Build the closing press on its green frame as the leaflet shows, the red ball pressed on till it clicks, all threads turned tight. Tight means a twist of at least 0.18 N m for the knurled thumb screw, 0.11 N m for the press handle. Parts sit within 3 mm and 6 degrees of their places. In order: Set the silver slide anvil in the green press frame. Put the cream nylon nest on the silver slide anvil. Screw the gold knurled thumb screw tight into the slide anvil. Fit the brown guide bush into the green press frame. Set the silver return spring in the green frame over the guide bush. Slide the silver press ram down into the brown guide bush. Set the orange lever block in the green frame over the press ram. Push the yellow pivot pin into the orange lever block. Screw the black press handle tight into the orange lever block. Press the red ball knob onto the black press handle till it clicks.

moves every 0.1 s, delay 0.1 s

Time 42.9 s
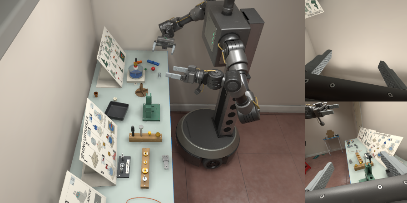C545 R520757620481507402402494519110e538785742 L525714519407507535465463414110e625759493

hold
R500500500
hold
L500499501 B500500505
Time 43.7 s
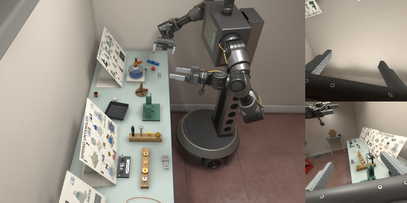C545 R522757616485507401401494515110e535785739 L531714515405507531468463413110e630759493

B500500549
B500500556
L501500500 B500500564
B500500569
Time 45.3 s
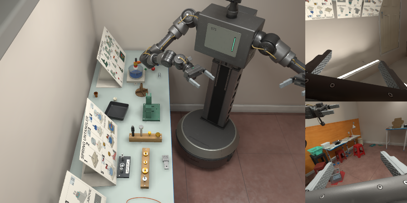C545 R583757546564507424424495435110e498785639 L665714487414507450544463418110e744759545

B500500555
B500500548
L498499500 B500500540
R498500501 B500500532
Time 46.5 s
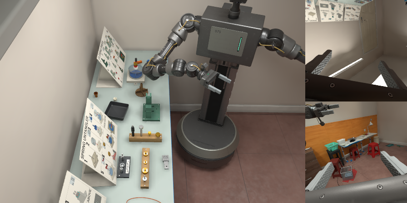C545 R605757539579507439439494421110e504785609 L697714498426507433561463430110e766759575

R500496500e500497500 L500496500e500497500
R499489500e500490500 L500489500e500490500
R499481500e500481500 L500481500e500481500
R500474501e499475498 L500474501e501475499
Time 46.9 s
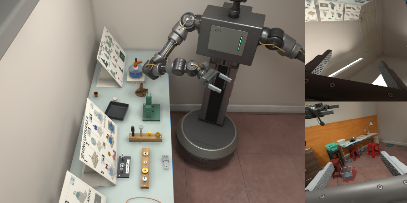C545 R605755539579507439439495421110e504784609 L697711498426507433561463430110e766757575

R500471501e499472496 L499471501e501472499
R500473500e499474497 L499473501e501474499
R500476500e500476499 L500476500e500476500
R500478500e500478501 L500478500e500478500
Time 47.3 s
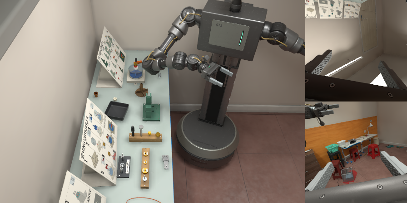C545 R605744539579507438439494421110e504773608 L697700498426507433561463430110e766747575

R500479501e500479501 L500479500e500479501
R500481500e501481502 L500481500e499481501
R500488500e501486505 L500488500e498488502
hold
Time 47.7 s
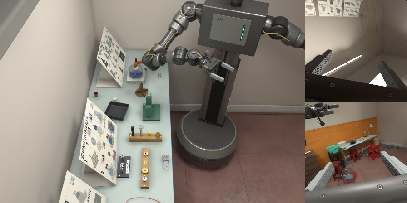C545 R605736539579507439439494421110e504765608 L697692498426507433561463430110e766738575

hold
hold
hold
hold
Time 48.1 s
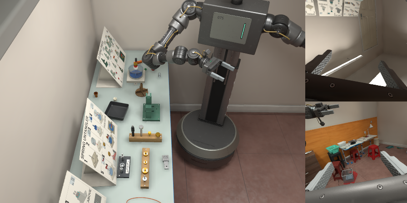C545 R605735539579507439439494421110e504763609 L697692498426507433561463430110e766737575

hold
B507500500
B520500500
B535500500
B547500500
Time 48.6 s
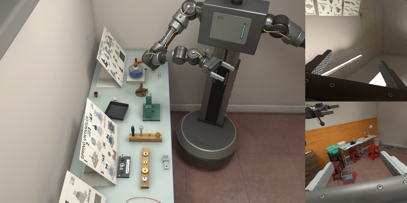C545 R604734537579507438439494421110e503763606 L697691497426506433561463430110e764737572

B556500500
B561500500
B560500500
B557500499
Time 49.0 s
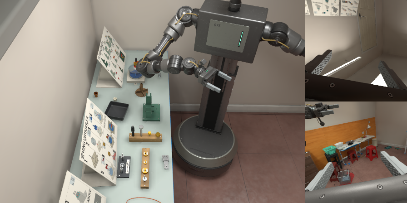C545 R596735515579507438439495421110e495763585 L688692473426507433561463430110e756737552

B549500499
B538500500
B523500500
B510500499
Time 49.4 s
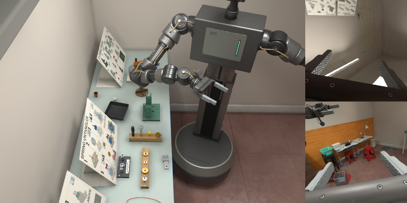C545 R588736495579507439439495421110e487763566 L680692453426507433560463429110e749737532

B501500493
L502497507 B499500484
B499500472
R497501498 L496501497 B500500462
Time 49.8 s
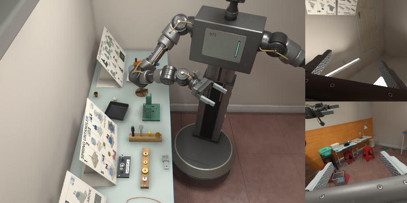C545 R586735495577507437437494422110e486763566 L677691452425507434559463429110e746737527

B500500452
B500500444
R499499502 L499498502 B500500436
B500500431
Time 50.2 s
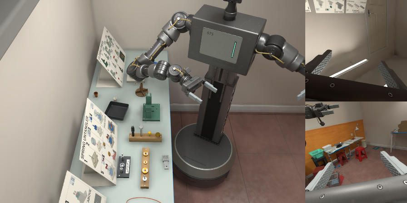C545 R571735498568507427427495431110e482763583 L656692443417507445549463421110e735737510

R499500501 B500500426
B500500421
L499501499 B500500417
B500500418
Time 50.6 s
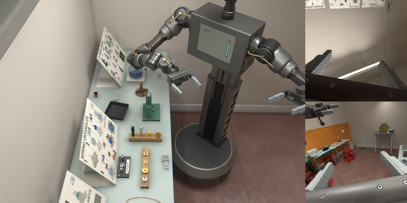C545 R549735510551507414414494449110e480763612 L620691438407507464531463413110e712737485

B500500416
B500500417
B500500422
B500500427
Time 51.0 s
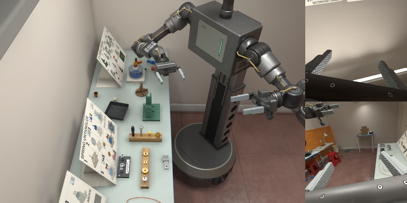C545 R529735527529507405405494470110e486763643 L580692441401507487509463408110e681737465

B500500431
B500500438
B500500446
L502499500 B500500455
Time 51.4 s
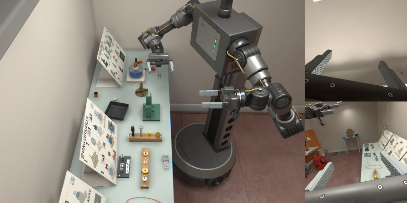C545 R515735545509507401401494490110e497763667 L548692450401507507491463408110e652737453

B500500465
R501500499 L502500499 B500500475
B500500485
R501500498 L502500499
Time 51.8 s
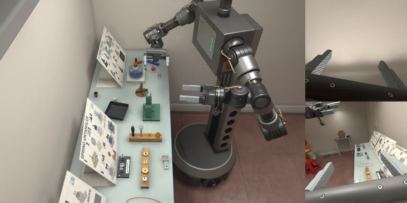C545 R509735557498507400400494501110e505763679 L532691458402507518480463409110e635737450

hold
hold
hold
hold
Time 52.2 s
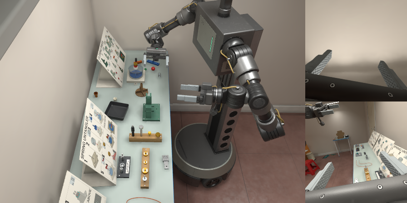C545 R509735557497507400400494502110e505763680 L531691458402507519480463409110e634737450

R494510506503502499497 L499513502506500494497
R486522512506504497500 L499529504513500488493
R477538520508506495493 L498547506520499483500
R470548527509507494490 L497558507523497480492
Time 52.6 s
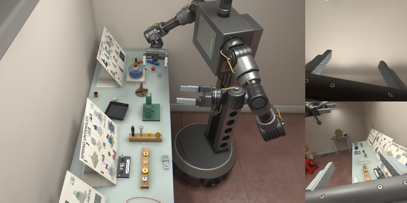C545 R507739559495511401400496505107e506763682 L531697459403513520477472407106e635737450

R466554531511509494500 L496564506524496478500
R464556532511510494494 L497565506524495477495
R463559531512512494500 L497565505524493477500
R463558531512513494493 L498562504523492477496
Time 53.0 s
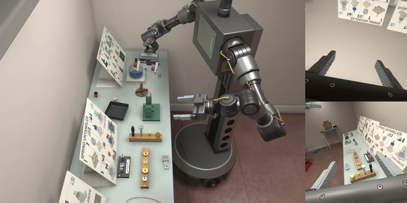C545 R494760570485525404401503516091e512764695 L530721461409533523479510403093e636740452

R463557532512514494500 L498560502522491476500
R463557533511516494492 L498559502521490476495
R463557533510517495500 L497558502520488476500
R464558533510518496494 L497558502520486476495
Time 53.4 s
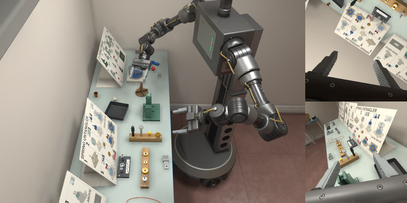C545 R479783583471541414407507535076e518766702 L529746462420554526500544410084e636738451

R464558534509519497500 L498557501519485476500
R465558533508519498493 L498556501518485476496
R466558532506518499500 L499555500516484476500
R466558530506518499495 L499556500515483475495
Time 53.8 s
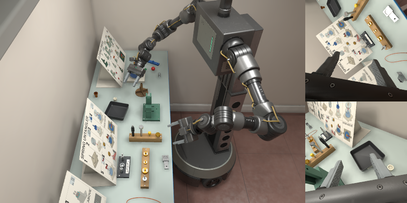C545 R465806597453553429419506558063e525771704 L527769463436571529534560428075e631732447

R466557528505518500500 L499558500514482475500
R468552523503516501497 L498558501513482475495e462518502
R474543515502513502500 L498559502512481475500e460514502
R480529507502510502500 L498558501510480475496e458510503
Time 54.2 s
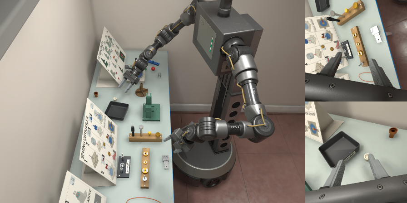C545 R451829608439558445434502576055e530777698 L527792463455584531569555453065e618736447

R489514501 L499560502509480475500e455514507
R495504500 L499563503507479474495e451514510
L499564504506479474500e448514514
L499560505504480476500e446513517
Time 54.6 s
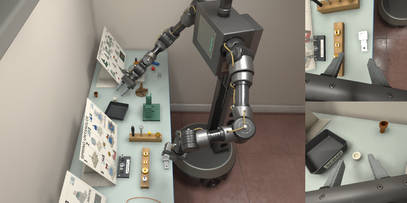C545 R446837610434557452441500581055e530780693 L526816464477591534594530482056e600741449

L500549505502484480500e453511518
R500500499 L501535505500488485500e464508515
L501519503499493492500
L501507501500497497497
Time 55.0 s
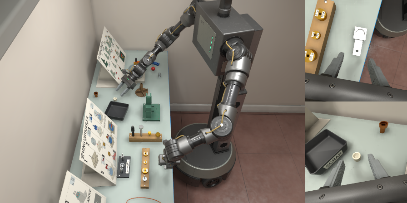C545 R446837610434557452441500581055e530780692 L525836466496594534600502506056e581745456

L501501500500500500497
L501500500500500500497
hold
hold
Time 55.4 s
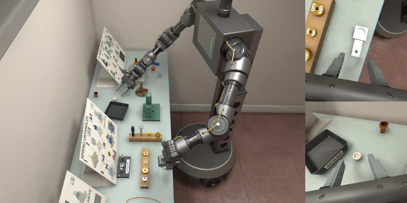C545 R446837610434557452441500581055e530780692 L526838466497594534600500508053e580746457

hold
L500506501
L499513502500501500492
L499518505
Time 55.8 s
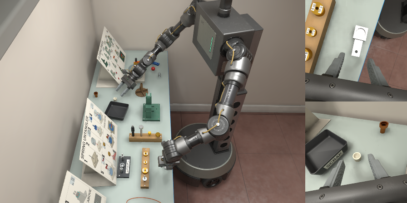C545 R446837610434557452441500581055e530780692 L525838466497594534600500509053e579746457

L499519506500500500493
L500518506
L500515505
L500508503
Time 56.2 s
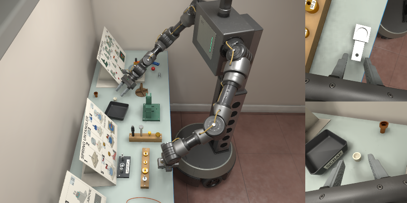C545 R446837610434557452441500581055e530780692 L525846468497594534600500508038e577750460

L500503501
hold
L500500500500500500462
hold
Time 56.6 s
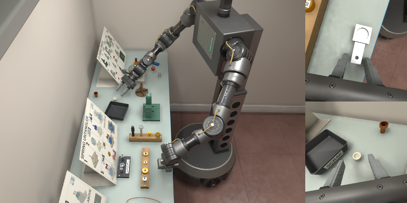C545 R446837610434557452441500581055e530780692 L525848469497594534600500508038e576751461

hold
hold
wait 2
L500490500
L501481502
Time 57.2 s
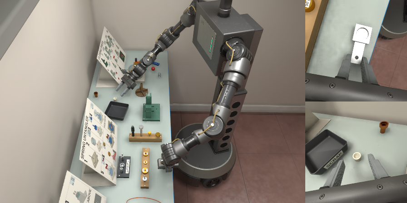C545 R446837610434557452441500581055e530780692 L525848469497594534600500508024e576751461

L504476510499498500500
L510479522499495500500
L518482539499491499500
L523484553499488499500
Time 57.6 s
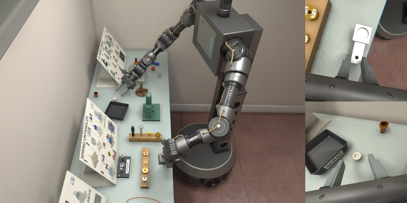C545 R446837610434557452441500581055e530780692 L527841473497595532599500511024e583749457

L523485562499485499500
L520485567499482499500
L515486569499478499500
L510488569498476499500
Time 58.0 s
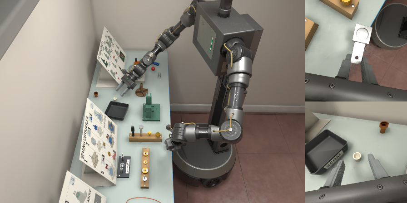C545 R446837610434557452441500581055e530780692 L535835495491596528595499531024e596752455

L504491570499474499500e480522519
L499493571499472500500e462517522
L494496571500471501500e446510527
L491499571501472501500e433506536
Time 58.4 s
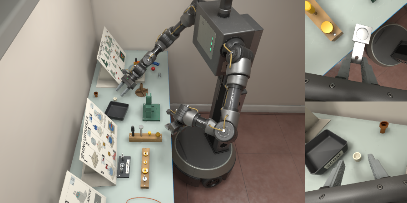C545 R446837610434557452441500581055e530780692 L538831523483596520578500563024e589760462

L490503570502473501500e426503548
L489506569501474502500e421499560
L489509569502474503500e423494573
L490511565502476503500e438497579
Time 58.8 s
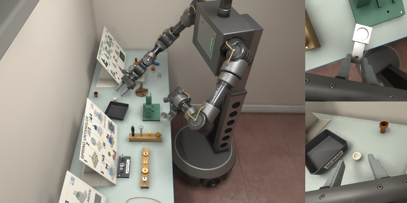C545 R446837610434557452441500581055e530780692 L534833551475596513549501587024e560762481

L491513561502478503500e460508579
L492514554502480503500e483517569
L493517536502485503500e498517543
L494518517502491502500e505511516
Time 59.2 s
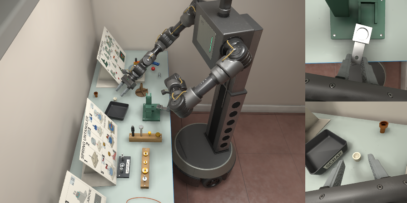C545 R446837610434557452441500581055e530780692 L530838575468595505521501598024e542764511

L496513503
L498504499501499501500
hold
L501499500
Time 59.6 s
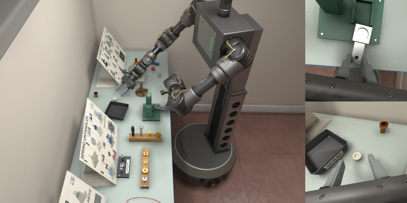C545 R446837610434557452441500581055e530780692 L528843580466594504513500599024e543767515

hold
hold
hold
L500501499
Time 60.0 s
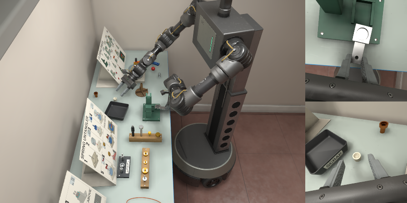C545 R446837610434557452441500581055e530780692 L528843580466594504513500599024e543767515

L499502500
L499502500500500501500
L498502499
L497501499
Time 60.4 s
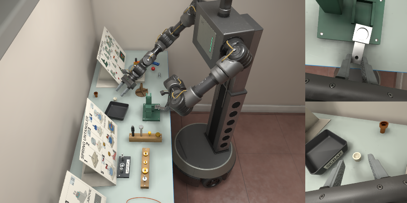C545 R446837610434557452441500581055e530780692 L528844580466594504513500599024e543767515

L495500499
L496500499
L498500498500499501500
L499499499500498501500
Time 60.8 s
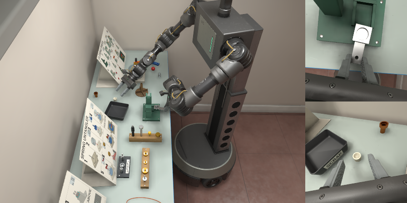C545 R446837610434557452441500581055e530780692 L526845579465594504513500599024e543766514

L498499501500497500500
L496499503500496500500
L496500504500494500500
L496500504500494501500
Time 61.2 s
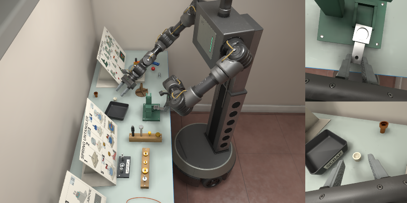C545 R446837610434557452441500581055e530780692 L526845580465594503509500600024e543767515

L496500504500494501500
hold
L499499502500498500500
hold
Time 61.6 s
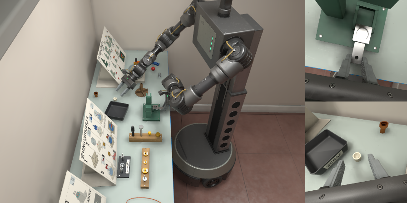C545 R446837610434557452441500581055e530780692 L524845581464593500501500600023e544768519

hold
hold
L493500500
L485500500
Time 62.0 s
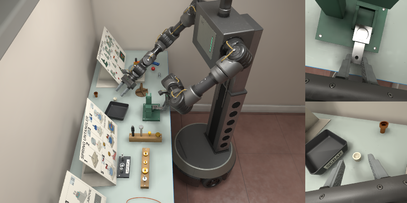C545 R446837610434557452441500581055e530780692 L524845581465594500501500600024e544768519

L481499500
L481500500e492491500
L482500500
L483500500
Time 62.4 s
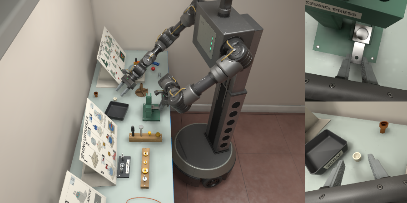C545 R446837610434557452441500581055e530780692 L517844581465594500501500600024e541766519

L488500500
hold
hold
L500499500
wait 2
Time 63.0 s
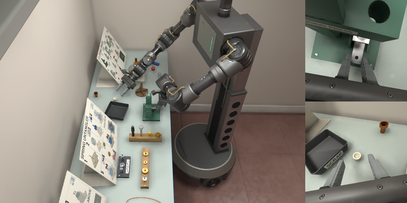C545 R446837610434557452441500581055e530780692 L513844581465594500501500600024e540764519

L500499500500500500500
L500500500500500500512
hold
hold
